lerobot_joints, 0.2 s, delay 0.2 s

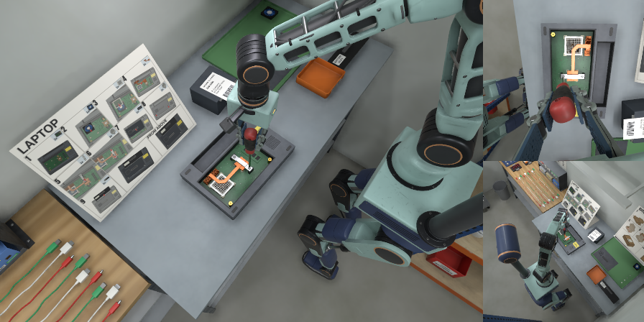R joints -9 16 27 106 -9 60 -64, 405 235 190, 0 -1 -100, 97 23 0, 31. Torso joints 355. Base. Camera 179 574 884, 27 -36 -89, -79 -61 0
{"j1.pos": -9.5, "j2.pos": 16.4, "j3.pos": 26.9, "j4.pos": 105.7, "j5.pos": -8.7, "j6.pos": 60.3, "j7.pos": -63.6, "grip.pos": 23, "t1.pos": 355.2, "forward.pos": 0.0, "left.pos": 0.0, "turn_left.pos": 0.0}

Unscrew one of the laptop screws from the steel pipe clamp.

{"j1.pos": -16.7, "j2.pos": 15.3, "j3.pos": 18.5, "j4.pos": 105.9, "j5.pos": -5.9, "j6.pos": 60.2, "j7.pos": -12.3, "grip.pos": 0, "t1.pos": 355.3, "forward.pos": 0.0, "left.pos": 0.2, "turn_left.pos": 0.0}
